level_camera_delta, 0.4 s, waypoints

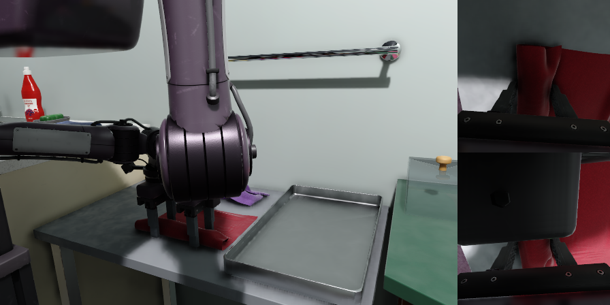R -76 369 704, 0 100 0, 47 0 88, 54. L -174 370 757, -1 100 0, 47 0 88, 54. Base. Camera 1104, -1 25 97, 100 4 0

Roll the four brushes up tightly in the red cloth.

R498500496500500500494 L498500495500500500494 B500500500
